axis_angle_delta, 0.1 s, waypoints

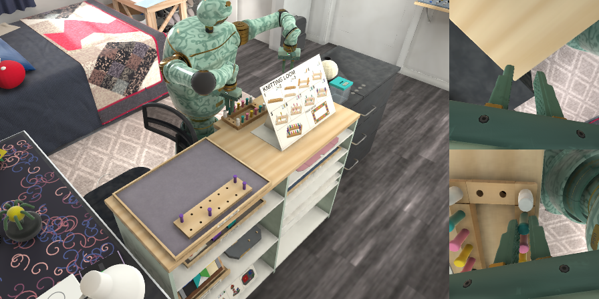R 294 -81 52, 0 1 -100, -99 -13 -1, 14. L 357 332 101, 0 0 -100, -86 -50 0, 28. Base. Camera 1181 -1167 1050, -48 56 -67, 77 64 -2

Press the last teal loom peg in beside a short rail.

right position: 0.0 -0.1 0.4; rotation: -0.19 0.64 -0.75 0.2; gripper: 0.0
left position: 0.1 0.0 0.0; rotation: -0.23 0.31 -0.92 0.5
base: 0.0 0.0 0.0
